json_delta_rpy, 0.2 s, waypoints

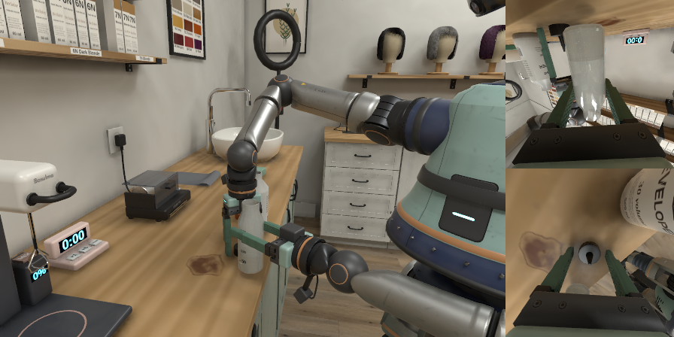R 366 -368 15, -1 -1 -100, -99 16 1, 62. L 402 -291 110, 23 -97 0, 97 23 -1, 53. Camera 730 232 411, -53 -81 -27, -84 55 1

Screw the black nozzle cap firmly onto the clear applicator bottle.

{"right": {"position": {"x": 0.0, "y": 0.0, "z": -4.0}, "rotation": {"roll": 0.0, "pitch": 0.0, "yaw": -0.1}, "grip": 0.27}, "left": {"position": {"x": -0.2, "y": 0.1, "z": 0.0}, "grip": 0.57}}
